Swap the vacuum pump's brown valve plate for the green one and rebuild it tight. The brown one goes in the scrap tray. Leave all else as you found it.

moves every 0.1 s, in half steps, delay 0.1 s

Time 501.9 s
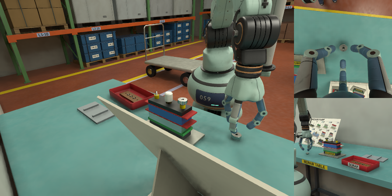C525 R564576358500600500531500405046t500469646i527515647m473515647e571451419

hold
R500500500
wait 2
R502510500
R504522498i499500500m501500500
R504532498t500506498i491495497m509495497
R502534500t500503500i497499500m502499500
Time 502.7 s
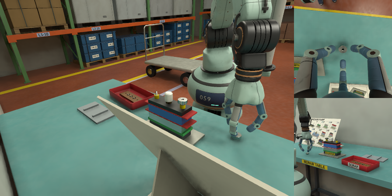C525 R564580357500600500531500405042t500471646i525514646m475514646e571453416

R500528500t500508498i490494496m510494496
R500520500t500498501i501501501m499501501
R500510500t500498501i503502501m497501501
Ri505503502m495503502
hold
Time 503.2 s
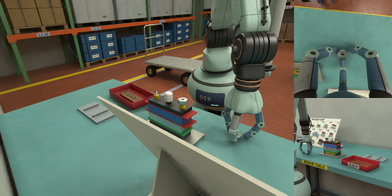C525 R564584357500600500531500405038t500472646i523514646m477513646e570455413

Rt500505500i497498500m503498500
Rt500505500
Rt500505500i496498500m504498500
Rt500505500i496498500m503498500
Ri496498500m503498500
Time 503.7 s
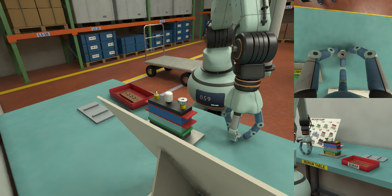C525 R564584358500600500531500405029t500478647i520512646m480511646e570455414

Rt500501500i499499500m501500500
Rt500510495i487492493m514492493
Rt500515492i482489489m519489489
Rt500512494i486492492m515491492
Rt500513494i483491491m517490491
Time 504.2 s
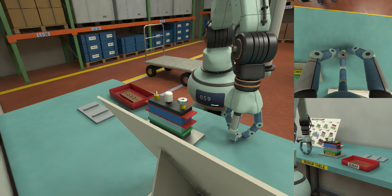C525 R564584358500600500531500405021t500482645i516509645m483510645e570455414

Rt500517492i479489487m522487487
Rt500517491m523487486
Ri479488487
R500498500t500516492i479489488m522488487
R500484500
R500468500
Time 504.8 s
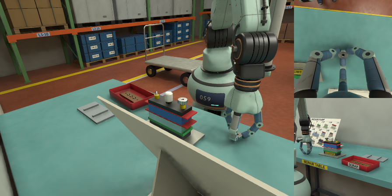C525 R564584358500600500531500405021t500482645i516509645m483510645e570455414

R500444500
R498424500
R494408503500496500500
R487402506500488500500
R469406512500472500500t500519490i476487484m525486483
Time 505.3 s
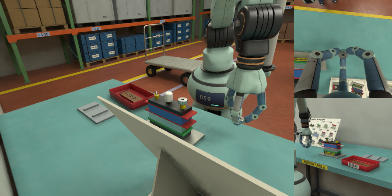C525 R563565358500600500533500406021t500483645i516509645m483510645e572446427

R450418518502456500500t500521489i473485482m528484481
R431436527502438500500t500522487i472485480m529484479
R417456533502424500500t500521488
R412476535502418500500i473485481m529484480
R406490538502412500500
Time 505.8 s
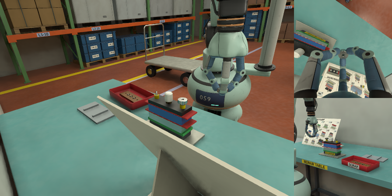C525 R546547364501600499577499436020t500483645i516509645m483509645e569441437

R404498538500410502500
R406502538500410502500
R404502538502410502500
R406500538502412502500
R414500535500418502500
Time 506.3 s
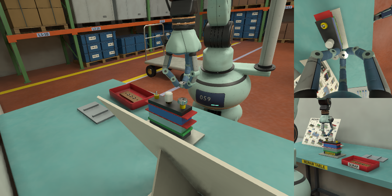C525 R520546375501600500599499514020t500483645i516509645m483509645e562442438

R423502532500428502500t500520489i473486482m529485481
R448512521500452500500
R475520509500476500500
R492516503500490502500
hold
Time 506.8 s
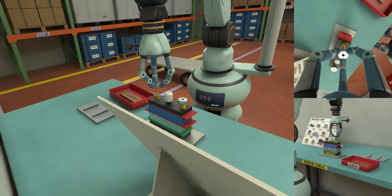C525 R506549380501600500582499558020t500483645i516509645m483509645e557445437

hold
R500500500
hold
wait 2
R498504500
R496508499
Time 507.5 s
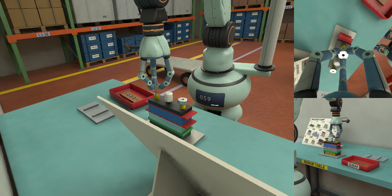C525 R505550381500600500582500558020t500483645i516509645m483509645e557445437

R496510499
R498510500
R500512502t500519489i473487482m529486480
R500512500
R500510500
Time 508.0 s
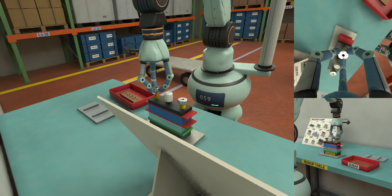C525 R505553380500600500582500558020t500483645i516509645m483510645e556446436

R500506500t500520489i472486481m530485479
Ri471486480m531484478
R498502500
hold
hold
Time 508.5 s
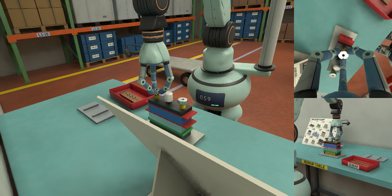C525 R505554380500600500582500558020t500484645i516510645m483510645e555446436

R502500500500550500500m530485479
R504500500500600500500
R504500500500618502500
R504500500500618502500
R502500500500618500500
